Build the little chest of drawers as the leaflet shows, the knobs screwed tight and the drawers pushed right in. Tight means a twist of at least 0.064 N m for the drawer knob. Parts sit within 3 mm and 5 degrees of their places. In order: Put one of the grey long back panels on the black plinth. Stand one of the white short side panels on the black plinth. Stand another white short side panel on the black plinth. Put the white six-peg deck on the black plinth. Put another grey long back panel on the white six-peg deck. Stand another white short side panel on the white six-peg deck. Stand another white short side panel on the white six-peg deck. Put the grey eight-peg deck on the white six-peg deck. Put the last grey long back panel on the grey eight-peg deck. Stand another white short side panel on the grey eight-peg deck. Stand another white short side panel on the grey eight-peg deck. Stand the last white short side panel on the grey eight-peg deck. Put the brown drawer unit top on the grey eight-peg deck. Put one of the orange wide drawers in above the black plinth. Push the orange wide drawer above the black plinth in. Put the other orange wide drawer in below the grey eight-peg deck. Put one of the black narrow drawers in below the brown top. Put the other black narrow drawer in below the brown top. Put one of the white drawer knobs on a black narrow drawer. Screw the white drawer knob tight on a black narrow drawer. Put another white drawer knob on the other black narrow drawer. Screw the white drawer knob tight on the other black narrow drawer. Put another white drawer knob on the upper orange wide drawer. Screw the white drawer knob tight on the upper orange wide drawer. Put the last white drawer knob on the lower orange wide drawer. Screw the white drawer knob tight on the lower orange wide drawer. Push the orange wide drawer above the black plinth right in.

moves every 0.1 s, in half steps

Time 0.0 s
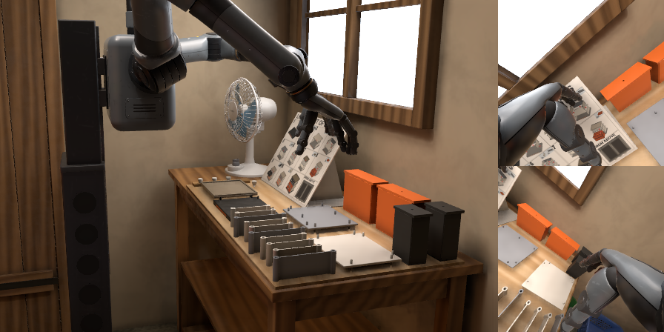C512 R544548556501600500596499529096t517487622i529606624m506607625r482607621e450454524 L554558680500600500404500471096t517513622i529394623m506393625r482393621e468491735

hold
hold
Lr501511502
Lr504542495
Lr505563468
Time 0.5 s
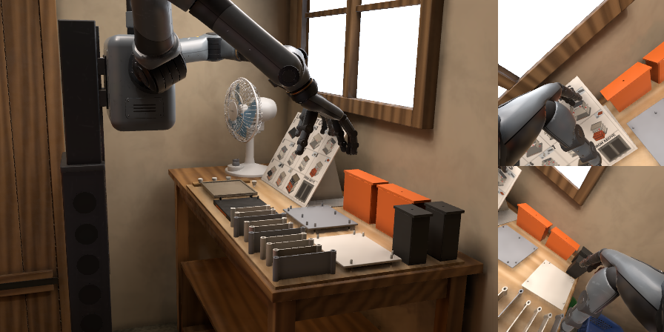C512 R544548556501600500596499529096t517487622i529606624m506607625r482607621e450454524 L554558680500600500404500471096t517513622i529394623m506393625r485425620e468491735

Lr503550450
Lr501522458
hold
Lr500501493
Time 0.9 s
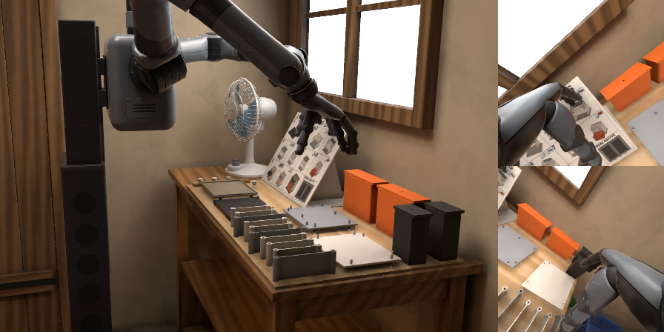C512 R544548556501600500596499529096t517487622i529606624m506607625r482607621e450454524 L554558680500600500404500471096t517513622i529394623m506393625r487461571e468491735

Lr500499495
L498500498
L495502493496500501500
L492506482487500501500
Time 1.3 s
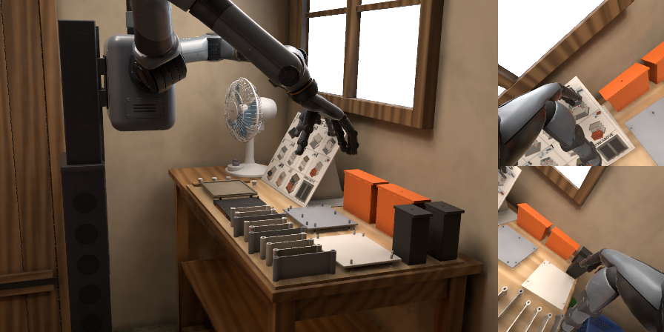C512 R544548556501600500596499529096t517487622i529606624m506607625r482607621e450454524 L553559679500600497404499471096t517513622i529394623m506393625r487460567e468491735

L488510471479498504500
L482512459472498506500
L479510448466498507500
L474506439457494509500
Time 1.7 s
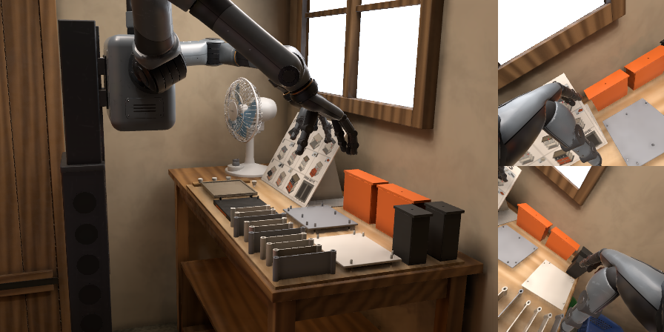C512 R544548556501600500596499529096t517487622i529606624m506607625r482607621e450454524 L549561668496597475405488470096t517513622i529394623m506393625r487460567e467495736

L470498432446492511500
L467490427440490511500
L469478428433486514500
L472462430427482517500e471560518
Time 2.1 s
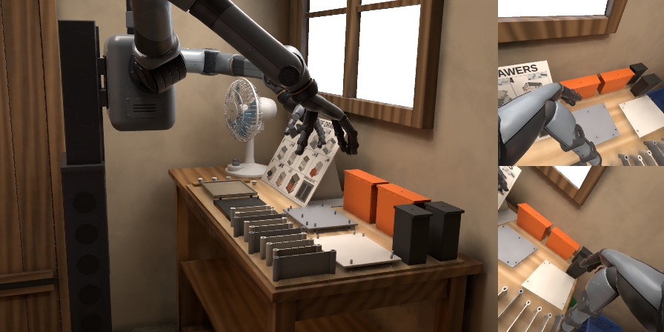C512 R544548556501600500596499529096t517487622i529606624m506607625r482607621e450454524 L542557651492575434410466472096t517513622i529394623m506393625r487460567e463504739

L476446440422478518500
L484430453418472521500
L493416474411468523500
L504408501409464525500
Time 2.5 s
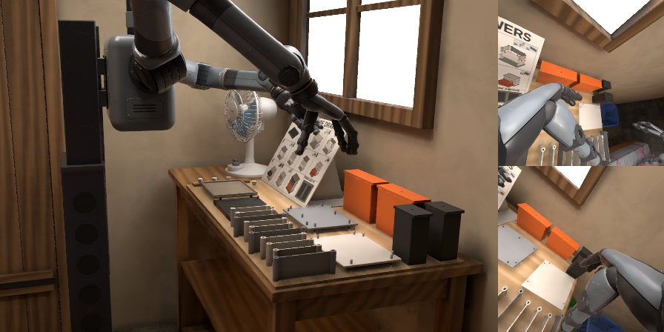C512 R544548556501600500596499529096t517487622i529606624m506607625r482607621e450454524 L540539642503521402423438485096t517513622i529394623m506393625r487460567e456517743

L516404532404458528500
L525406565401454532500
L532414597398448535500e428560509
L538424627394442534500e427554505
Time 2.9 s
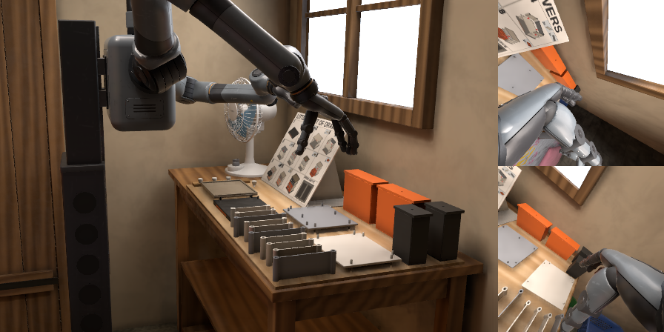C512 R544548556501600500596499529096t517487622i529606624m506607625r482607621e450454524 L547517659541457420441420513096t517513622i529394623m506393625r487460567e442530746

L536444637397440531500e433554498
L529468627406442527500e449550489
L520488605420446521500e468544485
L513504591423448524500e482540482
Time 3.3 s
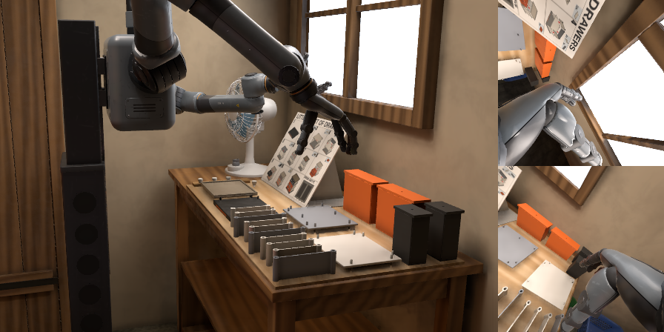C512 R544548556501600500596499529096t517487622i529606624m506607625r482607621e450454524 L554510687573434483444428541096t517513622i529394623m506393625r487460567e431539745

L504524593410452536500e482542478
L497542600392464544500e472542478
L489554598382480542500e462538479
L483558588382488536500e453534481
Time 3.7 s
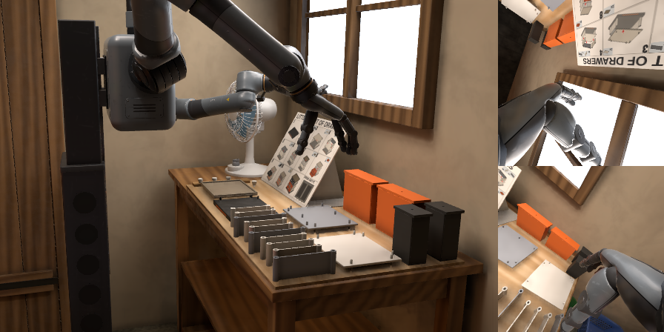C512 R544548556501600500596499529096t517487622i529606624m506607625r482607621e450454524 L553521710586471542449459576096t517513622i529394623m506393625r487460567e425547741

L475558578384492532500e450530483
L466558570389492529500e446526484
L454566570397486531500e438520484
L438584579408478535500e428514484
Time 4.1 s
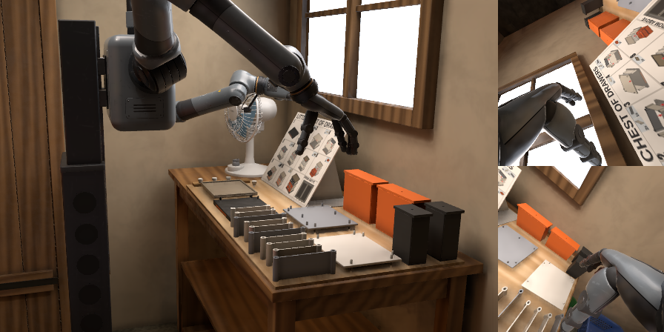C512 R544548556501600500596499529096t517487622i529606624m506607625r482607621e450454524 L544538727581531550444515581096t517513622i529394623m506393625r487460567e412552738

L419606589421472542500e417506486
L402618591435470545500e411496487
L392614581447472546500e413488485
L388600563455474545500e421482487
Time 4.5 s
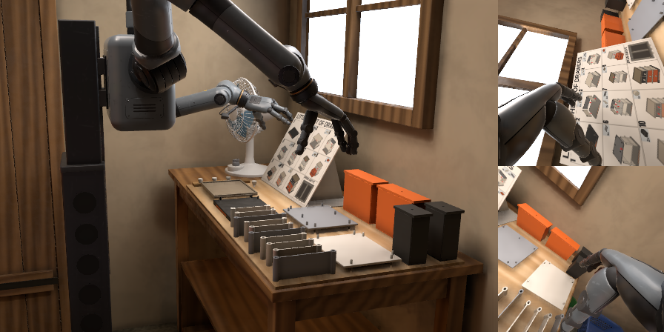C512 R544548556501600500596499529096t517487622i529606624m506607625r482607621e450454524 L524561742557571541424527559096t517513622i529394623m506393625r487460567e393551735

L387584547460476542500e429478489
L392570536465478539500e435474488
L396558524468480536500
L402546515468482532500
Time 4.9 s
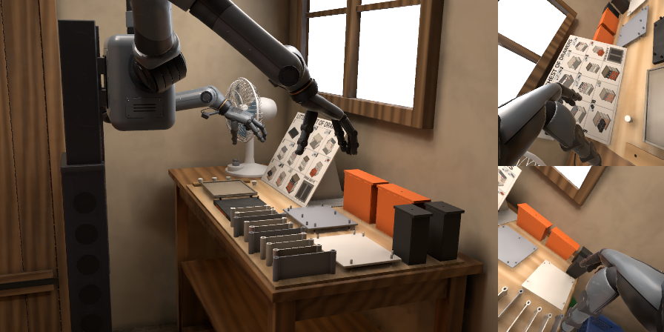C512 R544548556501600500596499529096t517487622i529606624m506607625r482607621e450454524 L498577750528593525409517538096t517513622i529394623m506393625r487460567e378546732

L412536509473486529500
L423526506476488525500
L434520500481490522500e468474495
L445514498484492519500e474474498
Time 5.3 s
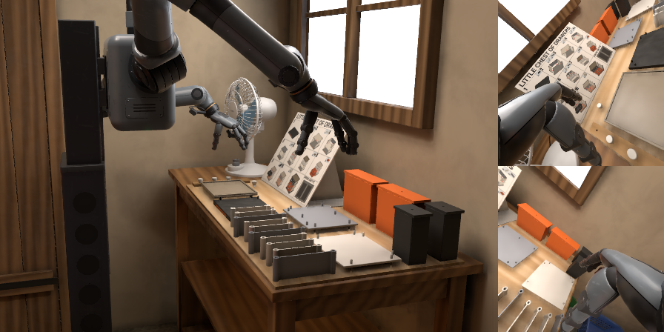C512 R544548556501600500596499529096t517487622i529606624m506607625r482607621e450454524 L479584750507600507403505525096t517513622i529394623m506393625r487460567e369540730

L457510499486494515500e480482498
L467506499489494512500e484486497
L478502499494496507500e488488497
L488502497497498503500
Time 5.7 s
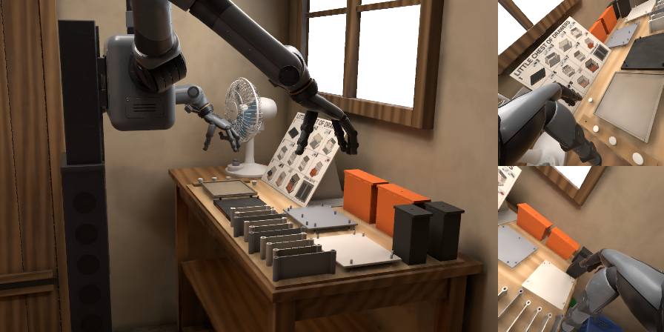C512 R544548556501600500596499529096t517487622i529606624m506607625r482607621e450454524 L472585749500600501402500521096t517513622i529394623m506393625r487460567e365537729

L496500499
hold
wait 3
Rr501490501
Rr504458495
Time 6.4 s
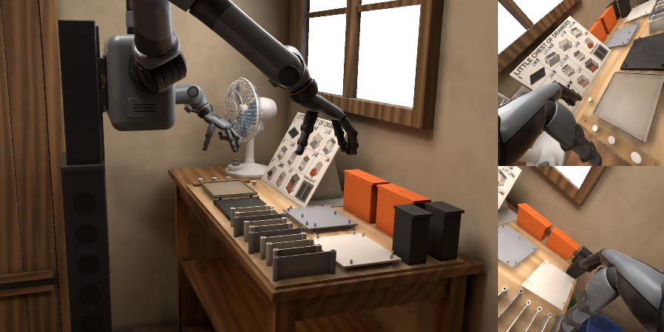C512 R544548556501600500596499529096t517487622i529606624m506607625r482604621e450454524 L472585749500600500402500521096t517513622i529394623m506393625r487460567e365537729

Rr505437468
Rr503450449
Rr501479455
hold
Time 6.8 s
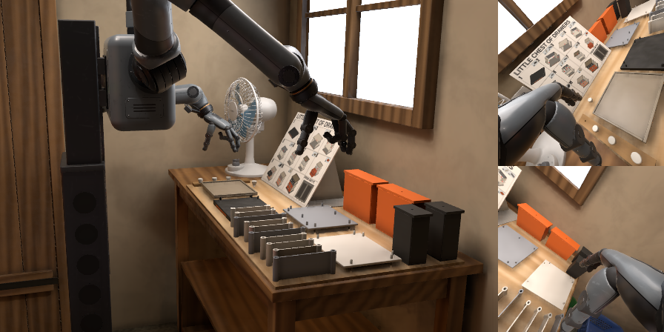C512 R544548556501600500596499529096t517487622i529606624m506607625r487540580e450454524 L472585749500600500402500521096t517513622i529394623m506393625r487460567e365537729

Rr500500493
Rr500500498
R500500502
R503500507500496498500
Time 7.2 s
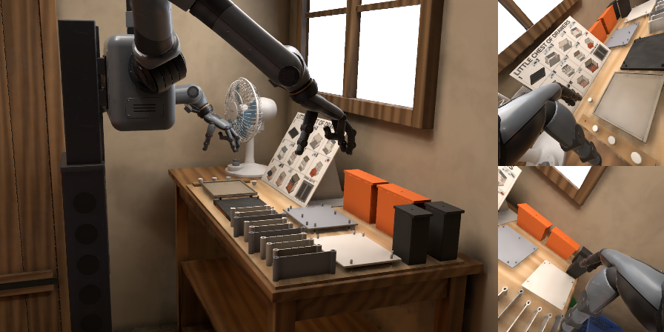C512 R544548557501600500596499529096t517487622i529606624m506607625r487540567e450454524 L472585749500600500402500521096t517513622i529394623m506393625r487460567e365537729

R506500518501492496500
R512500529501488494500e515506497
R518500541502484492500e523508497
R521502552502480490500e526514491
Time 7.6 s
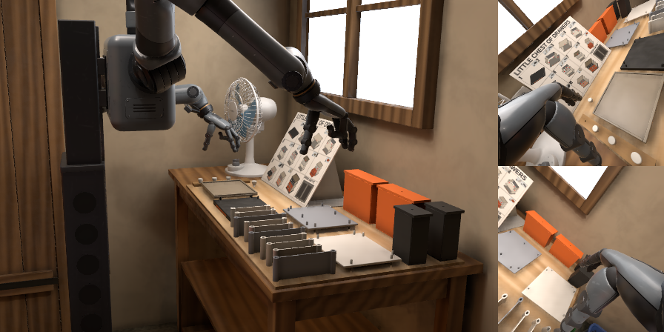C512 R547548564506600501592494539096t517487622i529606623m506607625r487540567e453456523 L472585749500600500402500521096t517513622i529394623m506393625r487460567e365537729

R524500560503476486500e531520488
R526496567504476482500e532524486
R529494572505476479500e534530483
R528492576507476477500e537536481
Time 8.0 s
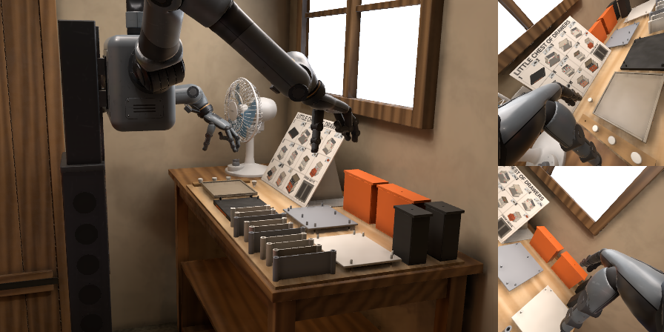C512 R554547579518598506581481555096t517487622i529606623m506607625r487540567e461461521 L472585749500600500402500521096t517513622i529394623m506393625r487460567e365537729

R531488574506476475500
R532486568504480472500
R533482563504484472500e533556479
R536478553502490472500e527564477
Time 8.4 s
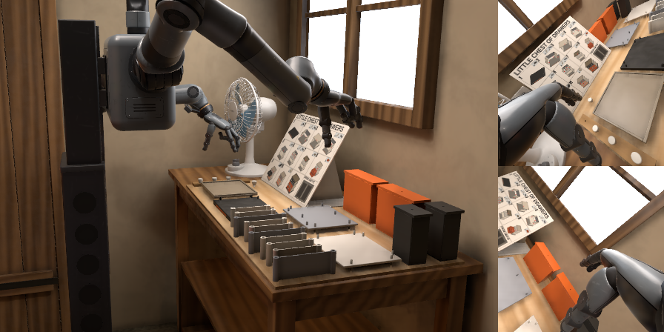C512 R561544593536593512568465565096t517487622i529606623m506607625r487540567e468470516 L472585749500600500402500521096t517513622i529394623m506393625r487460567e365537729

R535480536500496473500
R535482520497502475500
R535484499495506478500e509578477
R533488481489510483500e501584478
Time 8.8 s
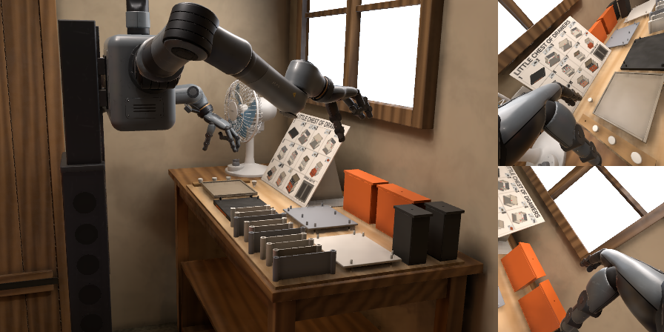C512 R570540596551586508562457565096t517487622i529606623m506607625r487540567e472485512 L472585749500600500402500521096t517513622i529394623m506393625r487460567e365537729

R527498459486512489500e492580482
R519506443483514494500e480578481
R510514424478514499500e469576483
R499522412476512507500e462574486
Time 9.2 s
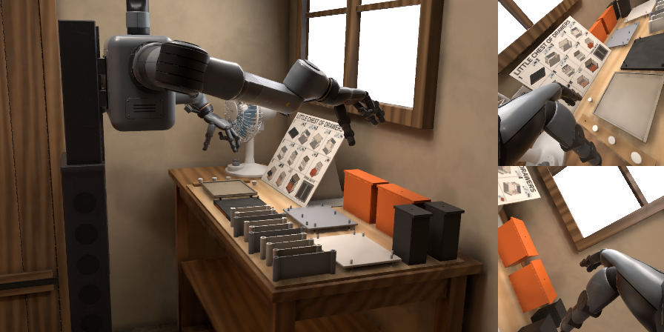C512 R573542581553585492568464564096t517487622i529606623m506607625r487540567e468502508 L472585749500600500402500521096t517513622i529394623m506393625r487460567e365537729

R488528403477512513500e454570488
R478532397478510518500e450568493
R465536390480508524500e446562496
R449536388485504530500e439554499
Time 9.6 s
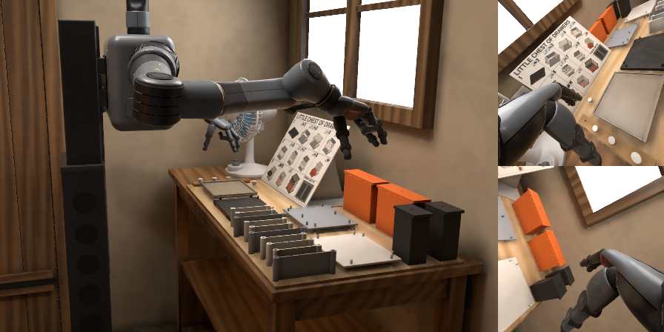C512 R566549558538589476576485563096t517487622i529606623m506607625r487540567e456517506 L472585749500600500402500521096t517513622i529394623m506393625r487460567e365537729

R435532394493502533500e436550502
R426526406499500534500e441548508
R423520424507496532500e447536509
R425512441512494529500e453530510
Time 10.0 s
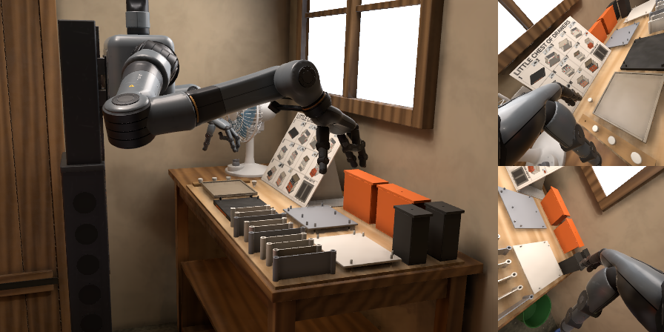C512 R549555539517596480576501565096t517487622i529606623m506607625r487540567e442527507 L472585749500600500402500521096t517513622i529394623m506393625r487460567e365537729

R430504456515492526500e463528512
R435498469516490522500e469524512
R440496477517490518500e473520510
R449494483515490514500
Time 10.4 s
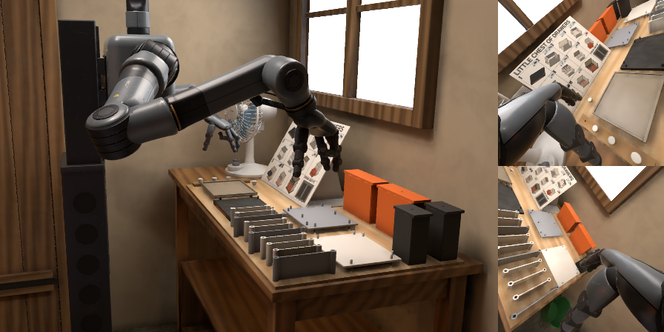C512 R535555532504600492570503571096t517487622i529606623m506607625r487540567e434533510 L472585749500600500402500521096t517513622i529394623m506393625r487460567e365537729

R458494487512492509500
R467494493511494506500
R479494495507494506500
R488496497503496503500
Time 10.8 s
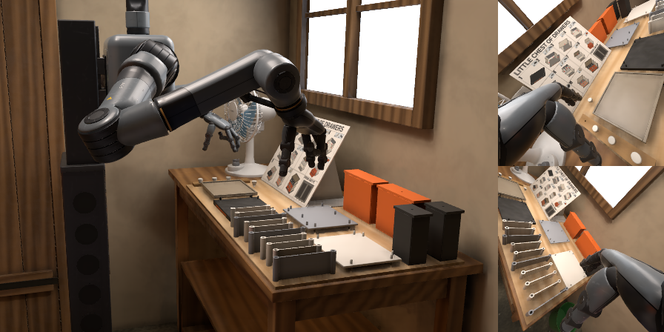C512 R528554531501600499567501574096t517487622i529606623m506607625r487540567e430535512 L472585749500600500402500521096t517513622i529394623m506393625r487460567e365537729

hold
hold
hold
R497512516502490500500t500505501i500496501m500495500
R493526531502478500500t500510502i499490501m500489500
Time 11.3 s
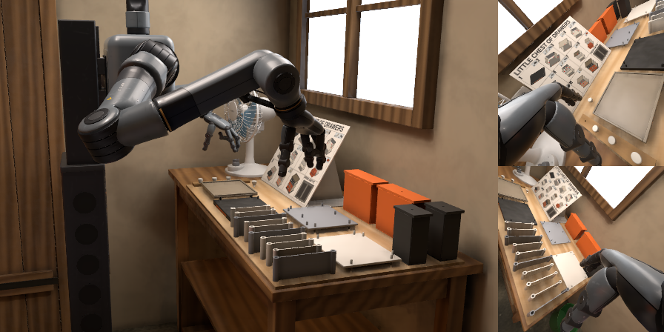C512 R527555532500600500564500577096t517488622i529605624m506606625r487540567e430535512 L472585749500600500402500521096t517513622i529394623m506393625r487460567e365537729

R493538543502470500500t500514502i499488501m500488500
R491542549504464501500t500511501i499488500m500488500
R489544551504462499500t500507500i499489500m500488500
R489544551502462498500i499489500m500488500
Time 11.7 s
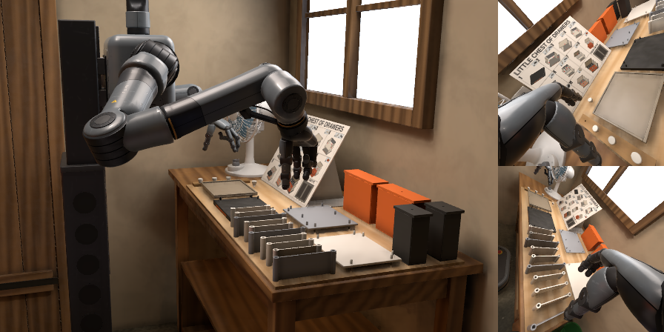C512 R525564542500600502543498590069t517503625i527588625m506590625r487540567e432537512 L472585749500600500402500521096t517513622i529394623m506393625r487460567e365537729

R490544553504462499500t500504498i499489500m500488500
R490544553504464501500t500509500i499489500m500488500
R490546553502464500500t500511500i499488500m500488500
R488544553502462498500t500511500i499488500m500488500
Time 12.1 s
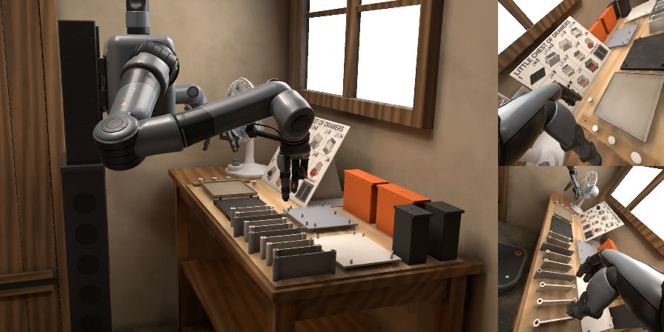C512 R523574554499600504516496599046t517511624i526574625m506574625r487540567e437539513 L472585749500600500402500521096t517513622i529394623m506393625r487460567e365537729

R488544553504462499500t500510500i499494500m500495500
R489544551504464501500t500510500i500495500m500495500
R489544551504464501500t500511500m500497500
R491544551504462499500t500503499i500496499m500496499r500500499
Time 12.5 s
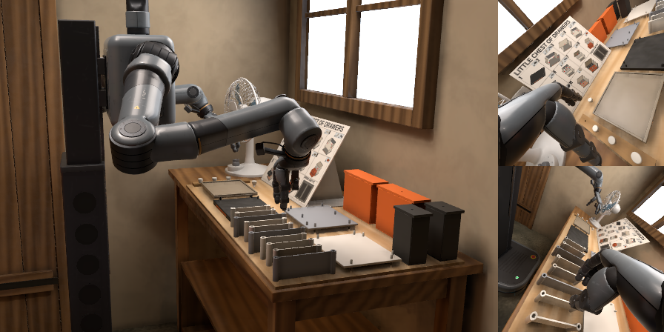C512 R521583566498600506488494599026t517524624i525566625m506566625r487540567e444541514 L472585749500600500402500521096t517513622i529394623m506393625r487460567e365537729

R491544549502464498500t501514496i499491497m500491497r500500497
R491542543502470500500t500503500i500499500m500499500r500501500
R494542527502480500500t500507499i500498500m500498500r500500499
R497540512t499496501i500504501m500504501r500500501
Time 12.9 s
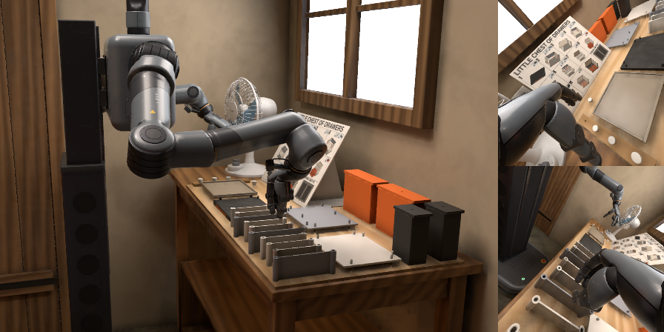C512 R519593575497600507465492594014t517531623i525562624m506562624r487541566e451544516 L472585749500600500402500521096t517513622i529394623m506393625r487460567e365537729

R500526502t499498501m500503501
Rr500500501
hold
hold
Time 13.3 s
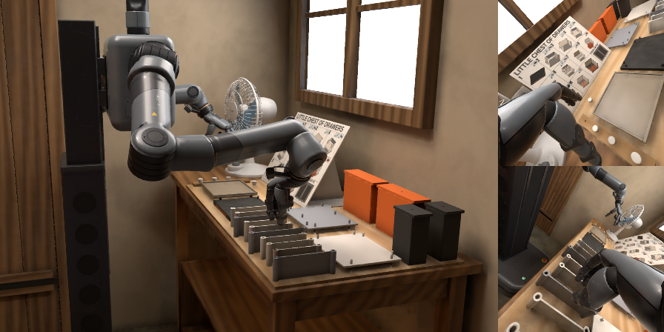C512 R519596575497600507465492593019t516529624i525564624m506565625r487540566e451545517 L472585749500600500402500521096t517513622i529394623m506393625r487460567e365537729

R498512500500500498500
R498526500
R498536500
R500538500
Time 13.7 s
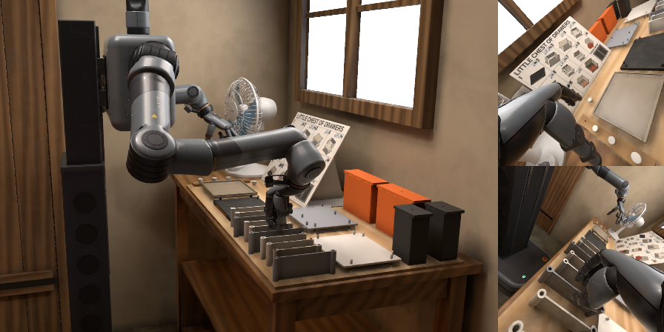C512 R519601575498600507465492593019t516529624i525564624m506565625r487540566e451546517 L472585749500600500402500521096t517513622i529394623m506393625r487460567e365537729

R500534500
R500530500
R500518500
hold
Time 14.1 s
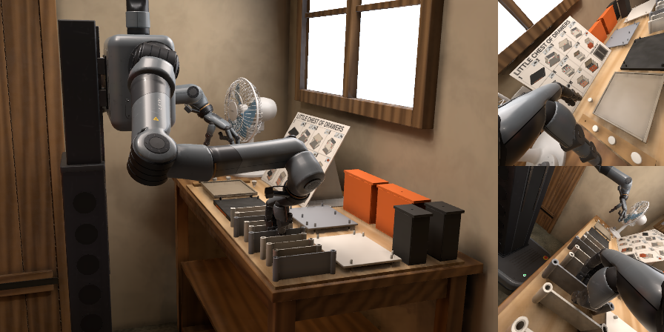C512 R519607575498600507465492593019t516529624i525564624m506565625r487540566e451548519 L472585749500600500402500521096t517513622i529394623m506393625r487460567e365537729

hold
Rt500503500i500498500m500497500
Rt500506500i500496500m500495500
Rm500495500
Rt500505500i500496500m500494500
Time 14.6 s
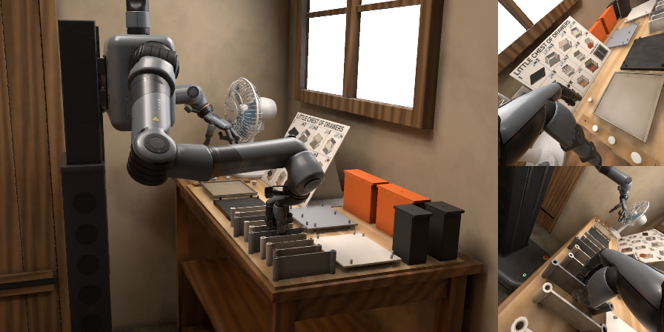C512 R519607575498600507465492593010t516534624i525561624m506560625r487540566e451548519 L472585749500600500402500521096t517513622i529394623m506393625r487460567e365537729

Rt500505500i500496500m500494500
Rt500505500i500496500m500494500
Rt500505500i500495500m500495500
Rt501500500i500495500m500499499
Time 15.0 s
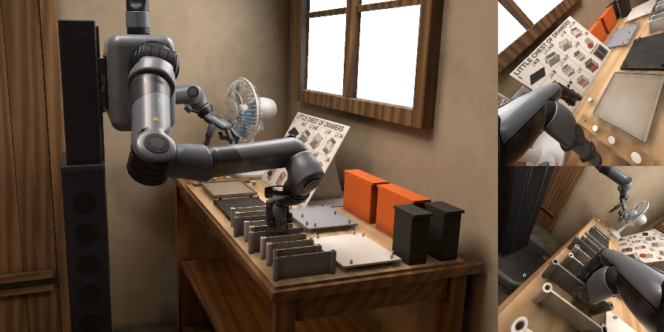C512 R519607575498600507465492593001t516538624i524556625m506554626r487540566e451548519 L472585749500600500402500521096t517513622i529394623m506393625r487460567e365537729

Rt500500499i500495500
Rt501511496i500497498m500494497r500500499
Rt502522492i499493497m500489496r500500497
Rt504529488i499490495m500487494
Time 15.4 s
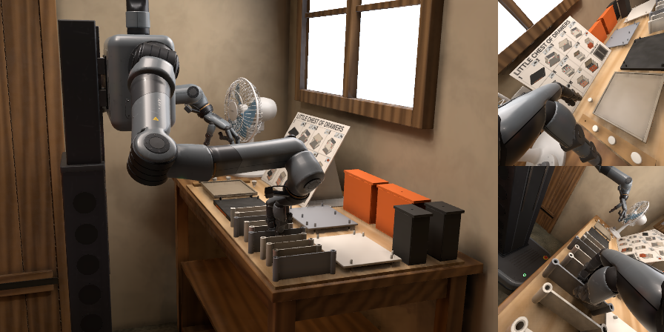C512 R519607575498600507465492593000t516539623i524555625m506553625r487540565e451548519 L472585749500600500402500521096t517513622i529394623m506393625r487460567e365537729

R500494500t504527488i499488494m500487493r500500497
R502472502t504525489r500500497
R507448508498502502500r500500497
R521434525490510506500t503525489r500500497
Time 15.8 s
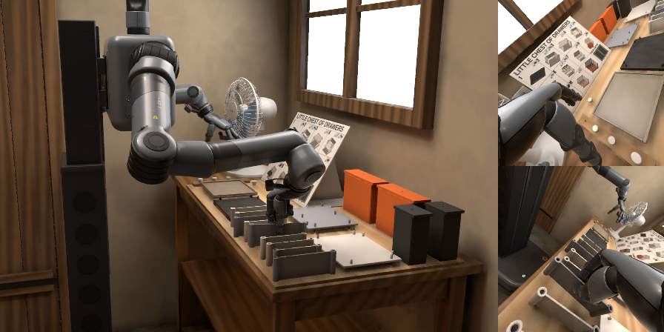C512 R519602576498600507466493594000t517540623i524555624m506553625r487540561e451546518 L472585749500600500402500521096t517513622i529394623m506393625r487460567e365537729

R540428543483518511500
R551428556479522514500i499488495r500501497
R557428559476524515500
R550436562479526514500
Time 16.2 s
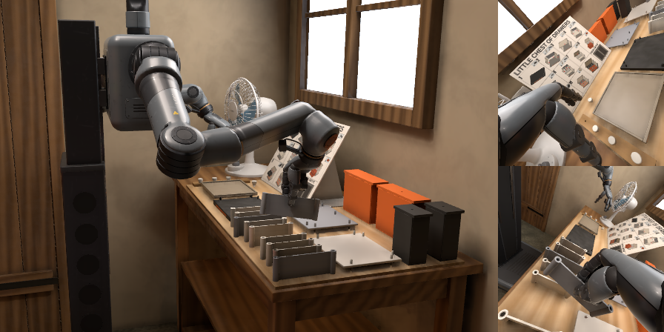C512 R528588585490599495478503598000t516540623i524555624m506553625r487541558e468544520 L472585749500600500402500521096t517513622i529394623m506393625r487460567e365537729

R540446562477528511500m500486492r500501499
R527458563478530507500
R520468566478530505500
R514476567479530504500
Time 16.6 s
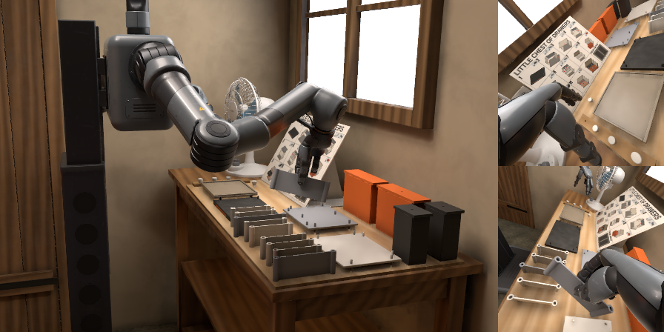C512 R536576599478595479501521598000t516540623i524555624m506553625r487542557e484542528 L472585749500600500402500521096t517513622i529394623m506393625r487460567e365537729

R512480568479530502500
R505486569480532500500
R502490568482532498500
R499492569483532494500
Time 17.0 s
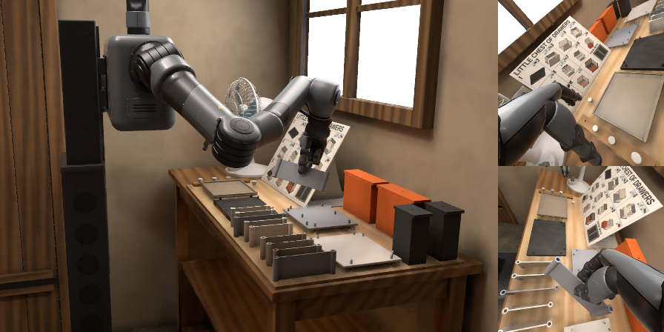C512 R537573614471591471523537590000t516540623i524555624m506553625r487542557e494542537 L472585749500600500402499521096t517513622i529394623m506393625r487460567e365537729

R497494569486532491500
R495496571488534487500
R495496571491534486500
R493496568494532482500
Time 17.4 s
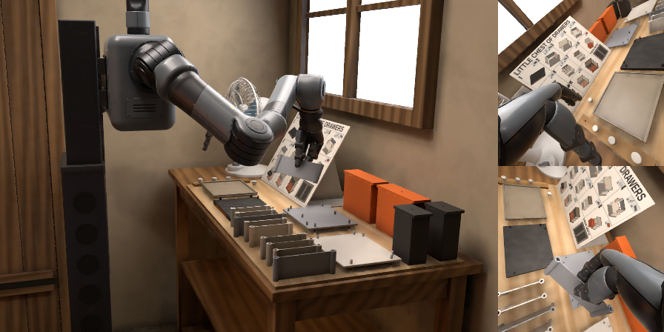C512 R537572629471590469548542577000t516540623i524555624m506553625r487542557e500543548 L472585749500600500402499521096t517513622i529394623m506393625r487460567e365537729

R491500568498532481500
R485504566500532480500
R482508564505530479500
R478514561507528477500
